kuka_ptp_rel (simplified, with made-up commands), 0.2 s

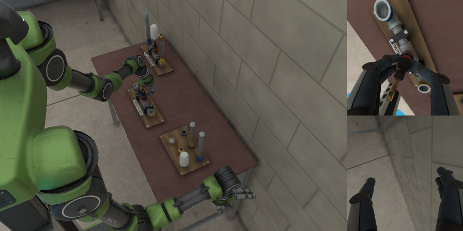R joints 0 8 92 0 -107 9, 582 -236 947, 55 -11 -83, 82 -13 56, 126, tips 0 -75 146, 12 74 147, -12 74 147. L joints 43 29 47 29 -71 95, 497 576 847, -17 12 -98, 82 -54 -21, 18, tips 0 19 145, 12 -16 146, -12 -16 146. Torso joints 771. Base. Camera 154 -593 2129, 26 58 -78, 90 -43 -1

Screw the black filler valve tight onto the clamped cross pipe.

R: PTP_REL {A1 -0.03, A2 0.04, A3 -0.05, A4 -0.01, A5 0.00, A6 0.03}
L: PTP_REL {A1 -0.20, A2 2.97, A3 -5.25, A4 -3.40, A5 -8.92, A6 -21.73}
L: GRIP(3.2)
